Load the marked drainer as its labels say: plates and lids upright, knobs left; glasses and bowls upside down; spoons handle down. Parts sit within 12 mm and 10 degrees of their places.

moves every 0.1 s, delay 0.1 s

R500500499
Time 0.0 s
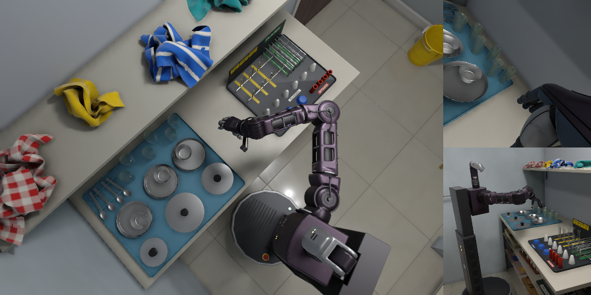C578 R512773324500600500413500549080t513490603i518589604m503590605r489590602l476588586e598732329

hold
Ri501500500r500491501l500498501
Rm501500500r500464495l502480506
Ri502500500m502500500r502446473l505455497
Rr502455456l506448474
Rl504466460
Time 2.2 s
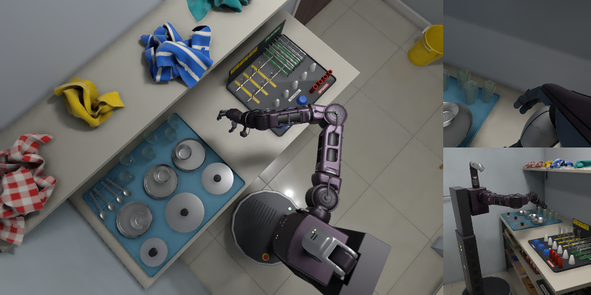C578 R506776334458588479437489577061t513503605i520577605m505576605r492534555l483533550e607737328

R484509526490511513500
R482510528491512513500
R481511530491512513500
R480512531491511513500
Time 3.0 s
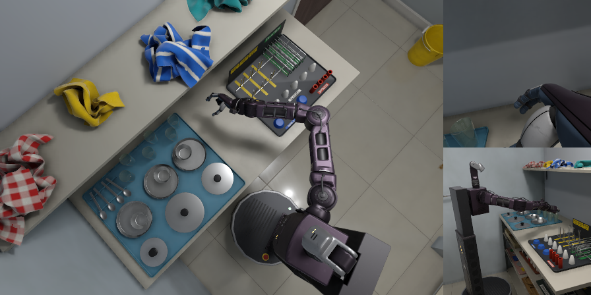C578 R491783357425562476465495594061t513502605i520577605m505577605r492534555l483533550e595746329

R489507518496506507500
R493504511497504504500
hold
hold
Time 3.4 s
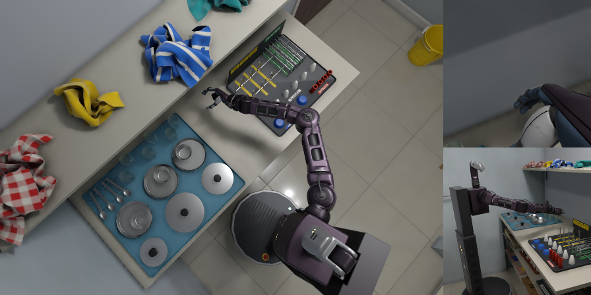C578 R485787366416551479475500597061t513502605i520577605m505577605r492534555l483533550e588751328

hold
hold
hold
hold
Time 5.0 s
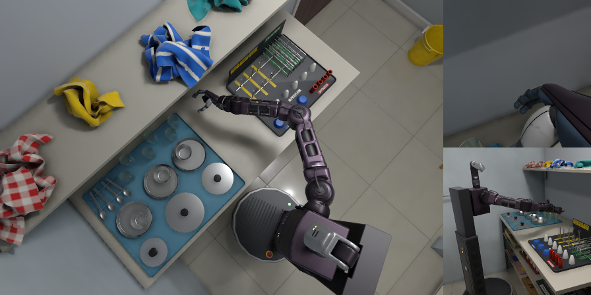C578 R472787362418550471467500594061t513502605i520577605m505577605r492534555l483533550e579751334

R500498497 B501482538
B501491520
hold
hold
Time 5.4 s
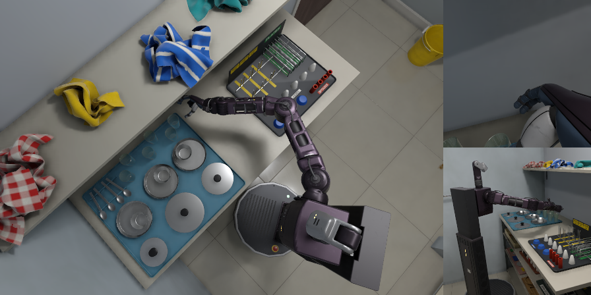C578 R458787355423550462456500590061t513502605i520577605m505577605r492534555l483533550e567751340

hold
hold
hold
hold
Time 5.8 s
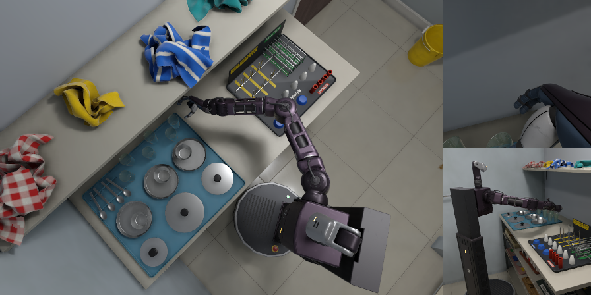C578 R458787355422550462456500590061t513502605i520577605m505577605r492534555l483533550e567751339

hold
R501507499
R501515500
R501522500
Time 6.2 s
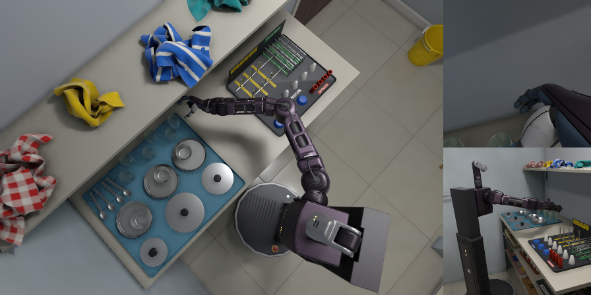C578 R459788355422550462456500590061t513502605i520577605m505577605r492534555l483533550e567752339

R500524500
R500522500501499500500
R500516499
R501508499
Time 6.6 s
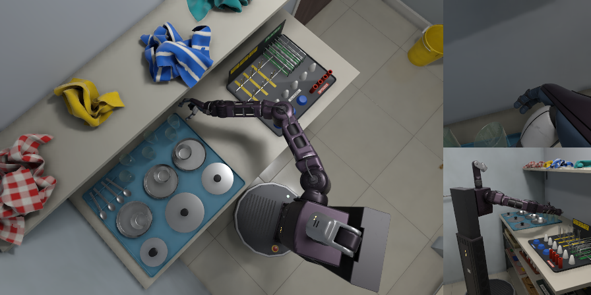C578 R458796355423550462456500590061t513502605i520577605m505577605r492534555l483533550e566757337

hold
hold
hold
R495508496500500501500
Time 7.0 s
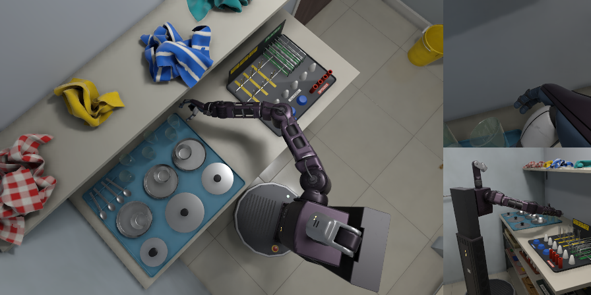C578 R459800356423550461455500589061t513502605i520577605m505577605r492534555l483533550e565759337

R490518494
R486528492
R483530491
R481527489
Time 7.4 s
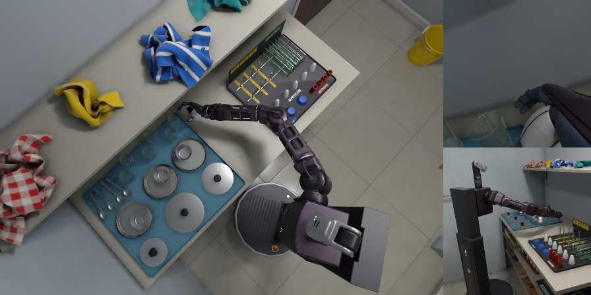C578 R455806354422550461455499589061t513502605i520577605m505577605r492534555l483533550e561764333

R480521489500501500500
R482515490
R486510491
R492504494
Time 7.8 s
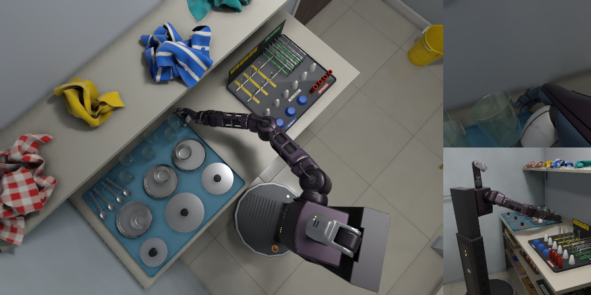C578 R447815350422550461455500589061t513502605i520577605m505577605r492534555l483533550e550770325

hold
hold
hold
hold
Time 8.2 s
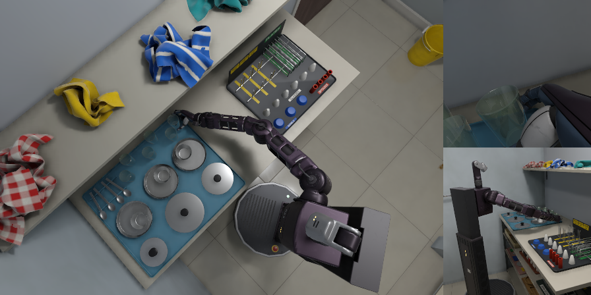C578 R445817349422550462456500590061t513502605i520577605m505577605r492534555l483533550e548771323

Rt500504500i500494500m500495500
hold
Rt500504500i500494500m500495500
Rt500504500i500494500m500495500
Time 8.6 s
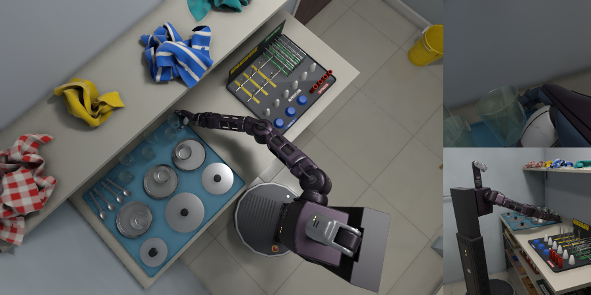C578 R445817349422550462456500590057t513504605i520574605m505574605r492534555l483533550e548771323

Rt500504500i500495500m500495500
Rt500504500i500495500m500495500
Rt500504500i500495500m500495500
Rt500504500i500495500m500495500
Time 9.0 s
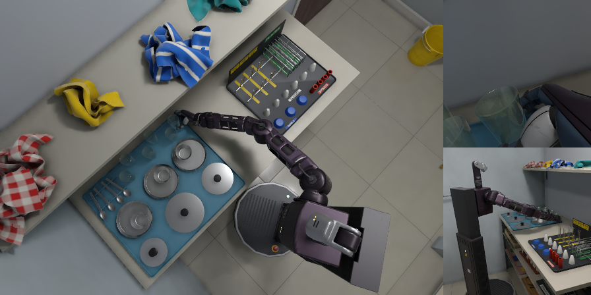C578 R445817349422550462456500590045t513509605i520567605m505568605r492534555l483533550e548771323

Rt500499500i500501500m500495500
Rt500502500i500499500m500499500
Rt500508499i500497500m500498499r500500499l500500499
Rt500513498i500494499m500496498r500500497l500500498
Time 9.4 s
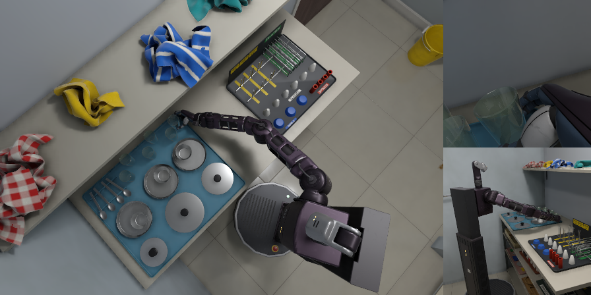C578 R445817349422550462456500590044t513508605i520566605m505564606r492534555l483533550e548771323

Rt501514498m500495498
Ri499493499m500493498l500500498
Rt501513499r500500498l500500498
Rr500500498
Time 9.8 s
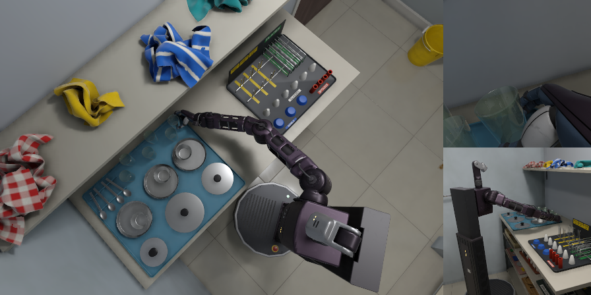C578 R445817349422550462456500590041t513511604i520565605m505565605r492534553l482533548e548771323

Rm500493499r500500498l501500498
hold
R500493499r500500498l500501498
R500482499
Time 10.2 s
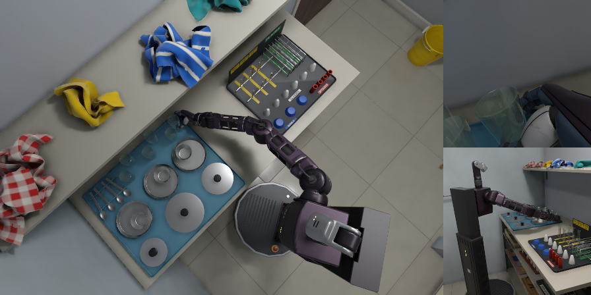C578 R445817349422550462456500590041t513510604i520565605m505564605r492534551l482533546e548771323

R502468500
R505456501501500499500r500501498l500501498
R514453507502499497500
R526457515505499493500e526453528
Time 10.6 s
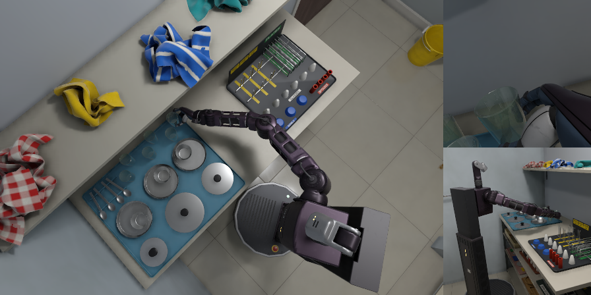C578 R445806350422550462456500590041t512510605i520564605m505564605r492534549l482534544e552765329

R538465523507499490500e530448526
R545472528508499488500r500501499
R547477530509498488500
R547479530509498487500
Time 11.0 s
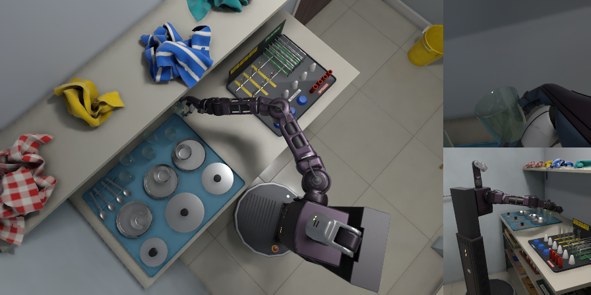C578 R458792358429562466455497589041t512510605i520564605m505564605r492535547l482535543e563746339

R547479530509498487500
R548479529509499487500
R548480528509499487500
R548481528509498487500
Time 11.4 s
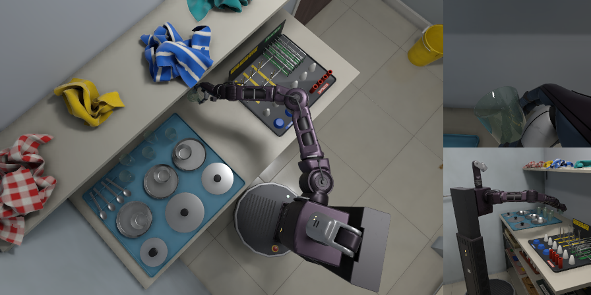C578 R477784371442577474452494588041t512510605i520564605m505564605r492535547l482535543e576734343

R547482528509498487500
R547483528510498487500
R548484527510499487500
R548486527509499486500
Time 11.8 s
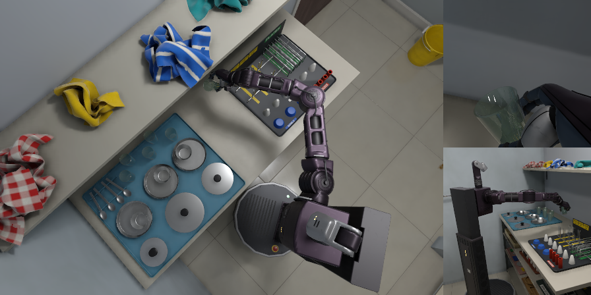C578 R497778384457589483449492586041t513510605i520564605m505564605r492535547l482535543e589732343

R548487527509499486500
R549488526510498486500
R550490525510498486500
R550492525510499486500
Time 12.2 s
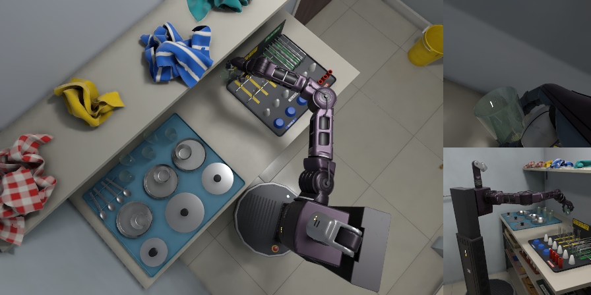C578 R517773395475597495446491584041t513510605i520564605m505564605r492535547l482535543e599734343

R551493525510499486500
R551495523511499486500e517509495
R552497522511499485500e517511494
R552499521510499485500t502514498r499501500e516511494
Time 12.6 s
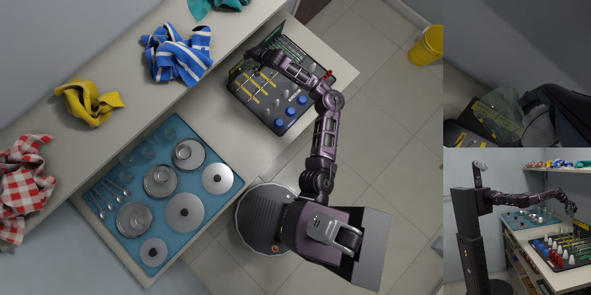C578 R538771406494599508442490581041t513510605i520564605m505564605r492535547l482535543e606736341

R552501520510499485500e515512494
R552503519511498485500
R553505518511498485500
R553507517511499485500
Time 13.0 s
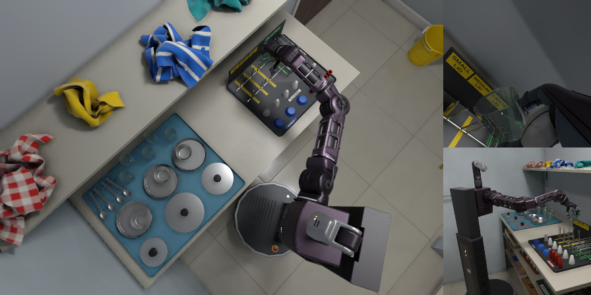C578 R557771414511597521440490579041t514510604i520565605m505564605r491536547l482535543e613742339

R554509516511499485500
R554510515511498484500
R553512514511498484500
R552514513511499485500t500513498i500493499e516511489
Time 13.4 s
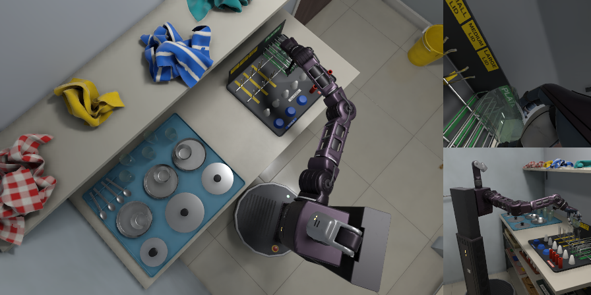C578 R580774422530589535436491576041t514510604i520565605m505564605r491536547l482535543e621745335

R553515512511499485500e515512489
R553516511511499484500
R553518510511498484500
R553519510512498484500
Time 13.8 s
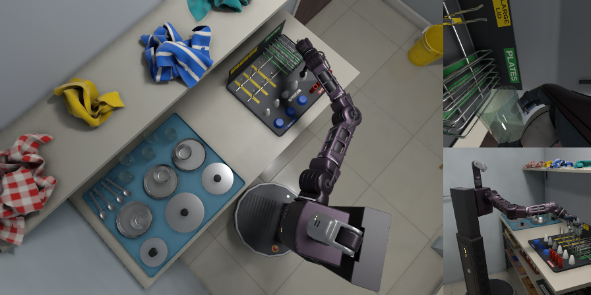C578 R605781429549572550432495574041t514510604i520565605m505564605r491536547l482535543e628749330

R552518509511499485500
R547517508510499486500
R539514506508499488500
R527510503506499491500t499513498
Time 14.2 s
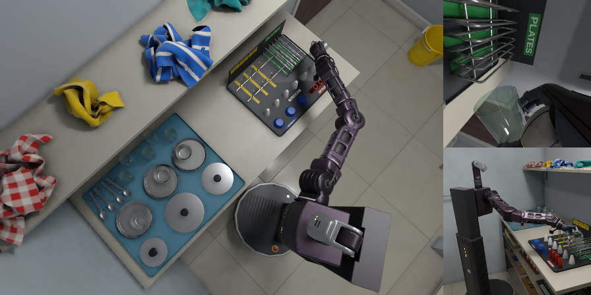C578 R626788434560552560430498572041t514510604i520565605m505564605r491536547l482535543e631753327

R516506501504499495500
hold
R500500499501500499500
hold
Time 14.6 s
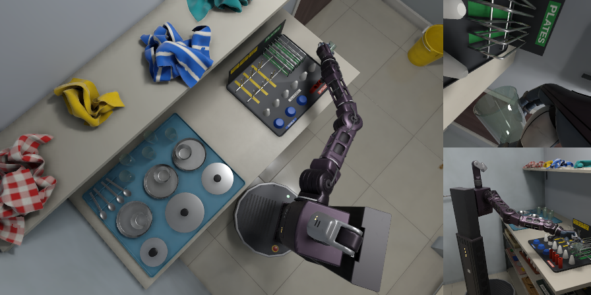C578 R635791436563543564429499570041t513510604i520564605m505564605r491536547l482535543e631756327

hold
R498507500
R497517500
R494525497
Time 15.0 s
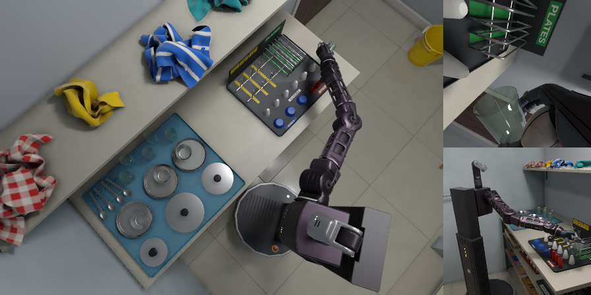C578 R635792436564542564429500571041t513510604i520564605m505564605r491536547l482535543e630757327

R492528493
R486519487
R482509482
R481505480e507520484
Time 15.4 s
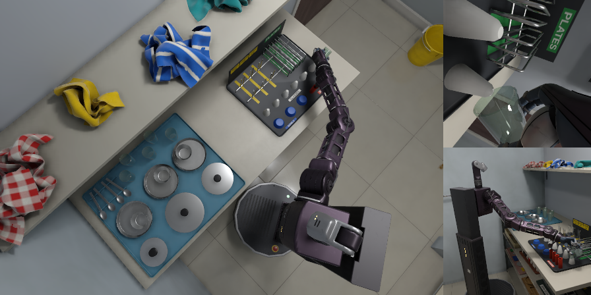C578 R633801435564542564429500571041t513510604i520564605m505564605r491536547l482535543e627765325

R483508481
R486513486
R490515491
R496515497
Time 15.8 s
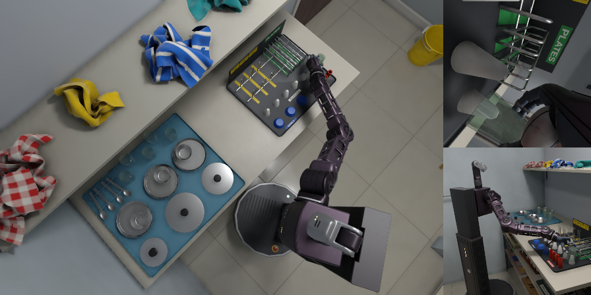C578 R626804428564542564429500571041t513510604i520565605m505563605r491536547l482535543e629773319

R500513500
R502508501
hold
R501502499499500500500t503513499
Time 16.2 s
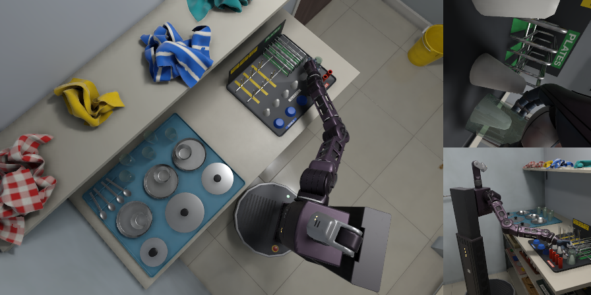C578 R625810427564542564429499571041t512510604i520565605m505563605r491536547l482535543e627776319

hold
hold
Rt502507500i500497500m500497500
Rt499500500i500501500m500500501
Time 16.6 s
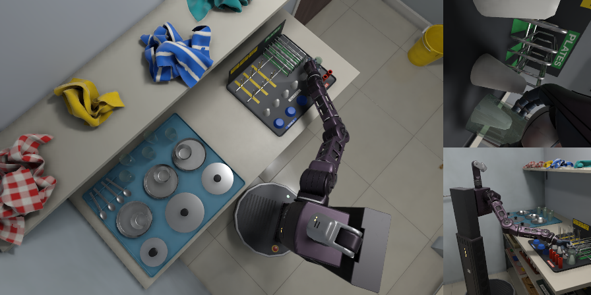C578 R625810427564542564429500570041t512510604i520564605m505563605r491536547l482535543e627776319

Rt500498500i500502500m500502500
R500501500t500496500i500504500m500504500
Rt501490500i500511500m500513499r500500501l500500501
Rt501491500i500511500r501497503l501497503
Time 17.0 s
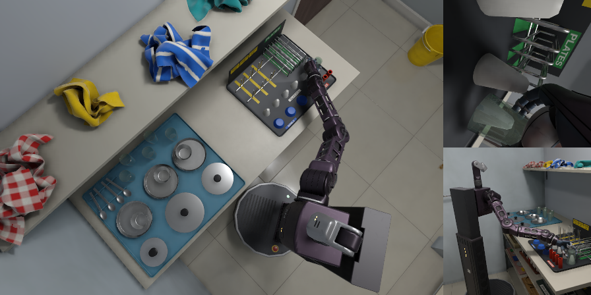C578 R625811427564543564429500571046t511508604i520567605m505566605r491536547l482535543e627776319

Rt501496500i500507500m500508500r500499504l500499503
Rr500499503l501498503
Rt501502500r500500505l500500504
Rr500499505
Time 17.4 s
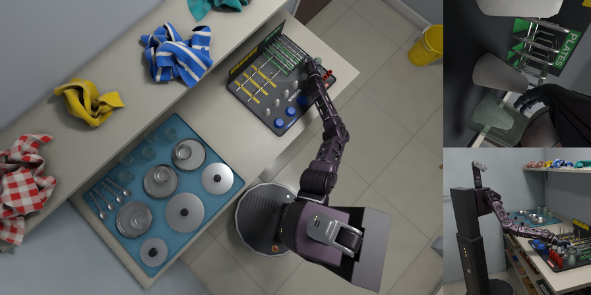C578 R625811427564543564429500571063t512501604i520577605m505577605r491534550l482533546e627775319

R497494496r500500505l500500503
R492486491r500500503
R487475486r500500501
R483464483
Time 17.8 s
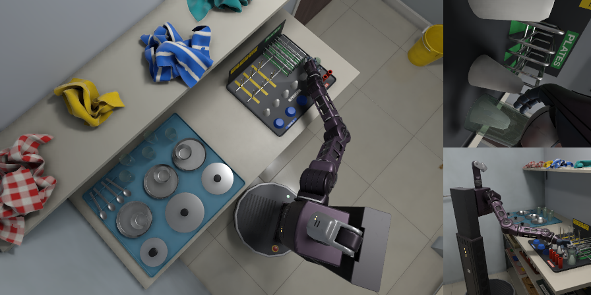C578 R624810427564543564429500571062t513502604i520577605m505577605r492534555l482533549e629775318

R481454485499500501500
R480448488498501504500e512479503
R478447493495501508500e506477509
R475450497492501513500e499475515
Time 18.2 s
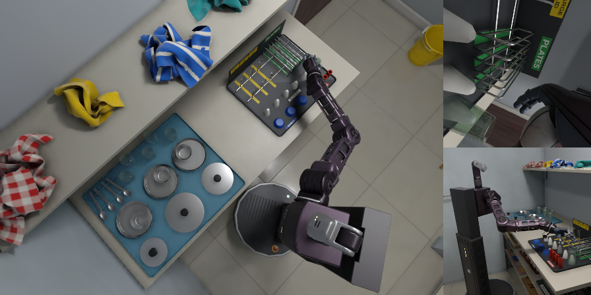C578 R617792420563545563429499571062t513502604i520577605m505577605r492534556l482533550e635769316

R468455498490500516500e492476520
R462458497489500517500e486478522
R457463495489500517500e482481523
R452467493489501517500e478482523
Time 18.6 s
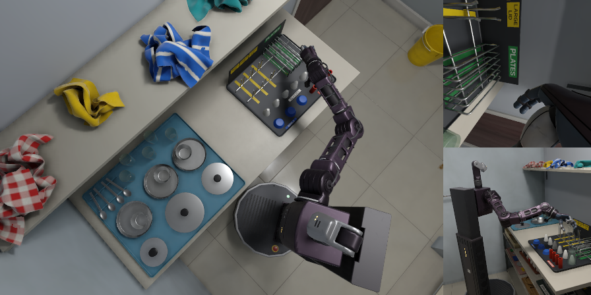C578 R605774419552564556430494572062t513502604i520577605m505577605r492534556l482533550e633760323

R448473491489501516500e477483521
R446478489490500515500e477484519
R446482487490500515500e479481517
R446487485490500515500e481479515
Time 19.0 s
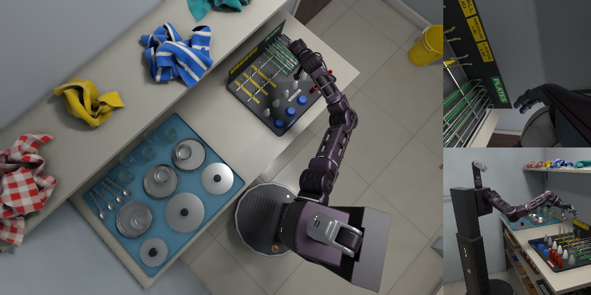C578 R588764416538580546432491573062t513502604i520577605m505577605r492534556l482533550e625753331

R445491484490500514500
R445495483490500514500
R445498481491500514500
R446501480491499513500
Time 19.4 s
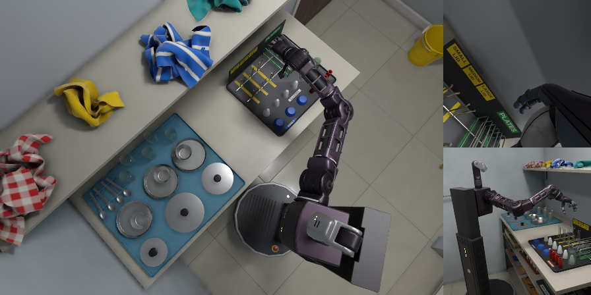C578 R566760410521592534435488575062t513502604i520577605m505577605r492534556l482533550e617745337

R447503479491499513500
R447505478490500513500
R448508477490500513500
R449510477491500513500
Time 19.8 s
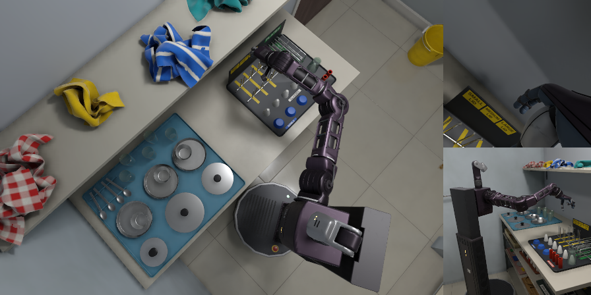C578 R541761400502598519437486577062t513502604i520577605m505577605r492534556l482533550e610739340

R450512476491500513500
R451513474490499512500
R452515473490499512500
R452516472490500513500
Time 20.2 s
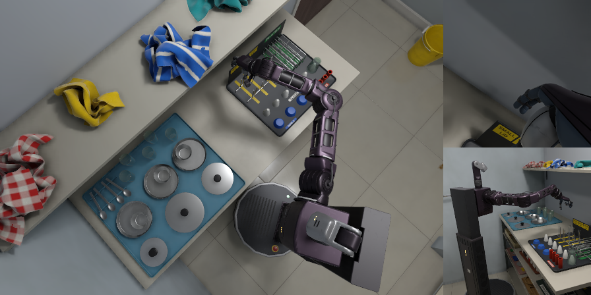C578 R522766392487599508439486578062t513502604i520577605m505577605r492534556l482533550e602735342

R453517471490500513500
R455518471490500513500e475493502
R456519470489500513500e474495502
R457520469489500513500e474499501
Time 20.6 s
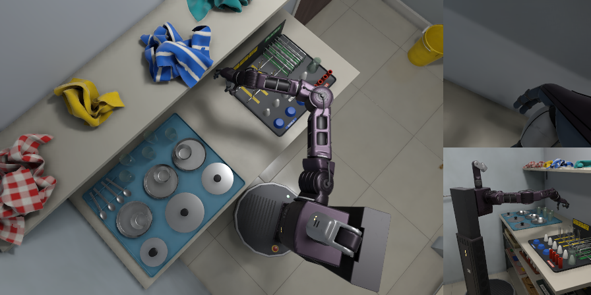C578 R500773379468594492442487580062t513502604i520577605m505577605r492534556l482533550e593731343

R458522468489501513500
R459522467488501513500
R460523466488501514500
R461524465488501515500
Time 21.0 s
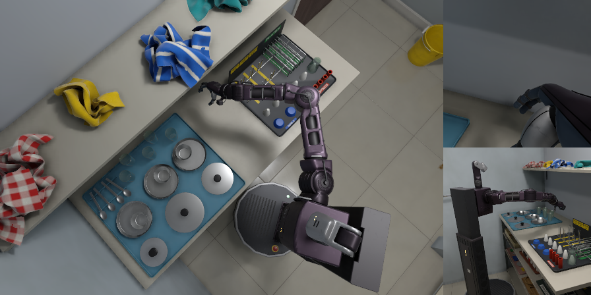C578 R483782366452585478445490583062t513502604i520577605m505577605r492534556l482533550e581732343

R462525464487501515500
R464525465486501515500
R467524466486501514500
R472522470487501513500
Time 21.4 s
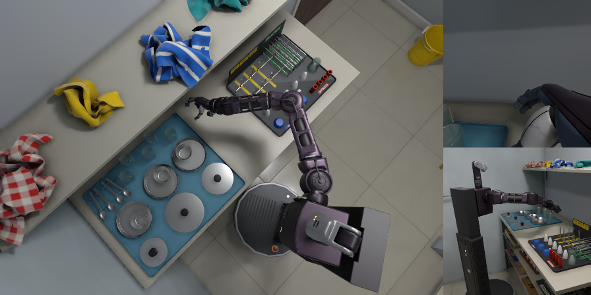C578 R468790354438571467447493584062t513502604i520577605m505577605r492534556l482533550e570741341

R479518476489501511500
R486513483492501509500
R492507489495501505500
R497503495498501502500
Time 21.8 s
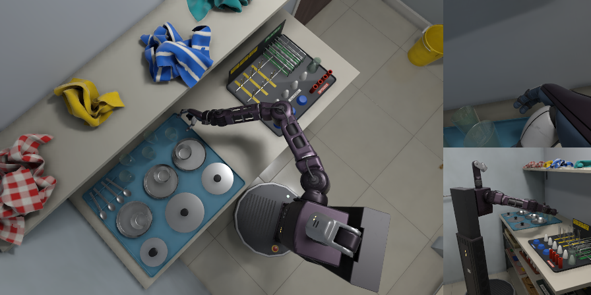C578 R457798342428554456448499585062t513502604i520577605m505577605r492534556l482533550e565756337

R499500497
hold
hold
R496508496
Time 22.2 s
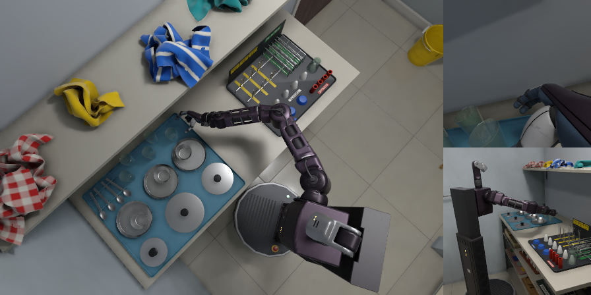C578 R456799340426550456449500586062t513502604i520577605m505577605r492534556l482533550e564759336

R491518493
R486528489500500501500
R483531488501500501500
R482528486
